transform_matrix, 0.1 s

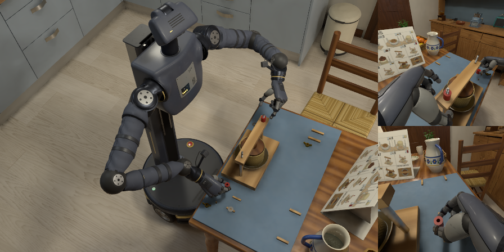R 442 -201 851, 27 61 -75, 91 -41 0, 7, tips 15 31 124, 16 61 125, 6 45 62, -10 43 56, -22 42 51. L 434 143 999, -25 -57 -78, -89 45 -5, 45, tips 16 -6 121, 15 -90 125, 7 -43 74, -10 -40 66, -21 -39 59. Base. Camera 842 -858 2295, -40 46 -79, 81 57 -8
right matrix: 0.303 0.914 0.271 0.442 0.683 -0.406 0.607 -0.201 0.664 0.002 -0.747 0.851; gripper: 0.007; thumb: 0.015 0.031 0.124; index: 0.016 0.061 0.125; middle: 0.006 0.045 0.062; ring: -0.010 0.043 0.056; little: -0.022 0.042 0.051
left matrix: -0.385 -0.890 -0.245 0.434 -0.682 0.453 -0.574 0.143 0.622 -0.054 -0.781 0.999; gripper: 0.045; thumb: 0.016 -0.006 0.121; index: 0.015 -0.090 0.125; middle: 0.007 -0.043 0.074; ring: -0.010 -0.040 0.066; little: -0.021 -0.039 0.059
base: 0.000 0.000 0.000

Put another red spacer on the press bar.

right matrix: 0.223 0.954 0.201 0.465 0.713 -0.300 0.633 -0.190 0.664 0.002 -0.747 0.894; gripper: 0.000; thumb: 0.015 0.044 0.121; index: 0.018 0.048 0.121; ring: -0.010 0.044 0.056; little: -0.022 0.042 0.050
left matrix: -0.516 -0.813 -0.270 0.431 -0.637 0.575 -0.514 0.165 0.573 -0.093 -0.814 0.999; gripper: 0.030; thumb: 0.016 -0.016 0.106; index: 0.015 -0.078 0.107; middle: 0.006 -0.043 0.073
